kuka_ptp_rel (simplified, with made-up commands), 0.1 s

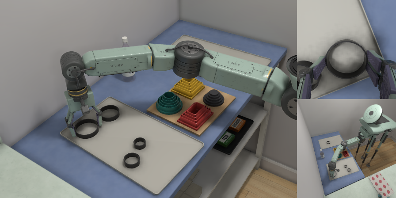R joints -7 99 -91 45 -83 96 -97, 820 338 24, -1 0 -100, 52 86 -1, 83. Torso joints 549. Base. Camera 49 944 883, 49 -61 -62, -81 -59 -6

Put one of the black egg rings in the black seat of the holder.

PTP_REL {A1 -0.03, A2 -0.01, A3 -0.01, A4 -0.05, A5 0.00, A6 0.00, A7 -0.02}
GRIP(76.7)
